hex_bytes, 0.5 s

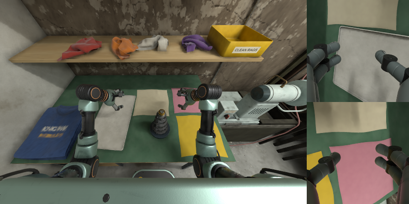R 169 502 415, -27 82 50, 8 -50 86, 55, tips 0 -37 145, 12 36 146, -12 36 146. L -203 504 410, 27 83 49, 6 49 -87, 55, tips 0 37 145, 12 -36 146, -12 -35 146. Base. Head 0 52. Camera 1416, 0 78 62, 100 0 0

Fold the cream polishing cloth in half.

8248CF9C990A7508078E980080080080080080080080080084D7229CA6F77607EA8EB800800800800800800800800800800800800800800
